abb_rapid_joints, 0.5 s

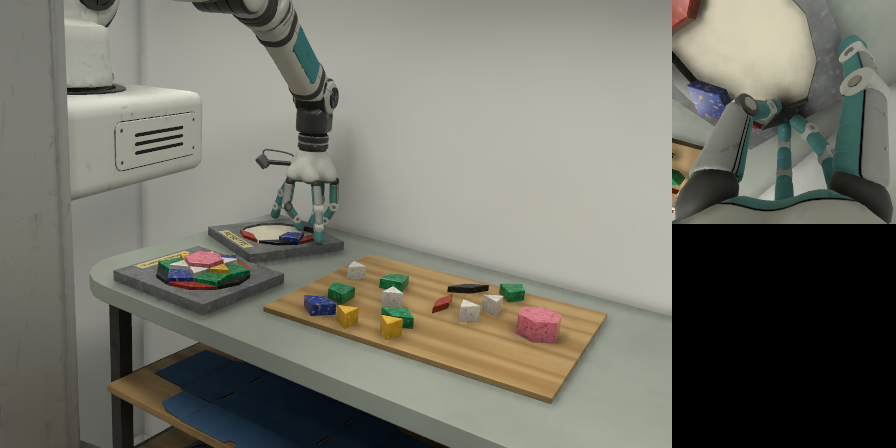R joints -4 80 43 0 57 39, 776 45 35, 0 0 -100, 82 -58 0, 18, tips 0 -19 147, 89 -29 145, 9 13 146, -9 13 146, -89 -29 145. Torso joints 842. Base. Camera -445 -509 416, 89 36 -27, 39 -92 7
MoveAbsJ [-3.6,79.5,43.4,0.0,56.9,38.9], vmax, fine, tool0;
g_MoveTo 17.6;
Set_thumb [0.0,-18.7,147.0];
Set_index [89.5,-28.8,145.2];
Set_middle [9.0,12.8,146.5];
Set_ring [-8.9,13.4,146.2];
Set_little [-89.2,-28.8,145.4];
Set_torso [841.9];
Set_base [0.0,0.0,0.0];

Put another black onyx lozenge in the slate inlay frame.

MoveAbsJ [-3.6,78.9,44.1,-0.1,56.9,38.0], vmax, fine, tool0;
g_MoveTo 26.0;
Set_thumb [0.0,-21.6,146.1];
Set_index [89.1,-28.6,145.4];
Set_middle [12.0,16.3,146.2];
Set_ring [-11.0,15.4,146.2];
Set_little [-89.3,-28.7,145.3];
Set_base [-0.3,-0.2,0.0];
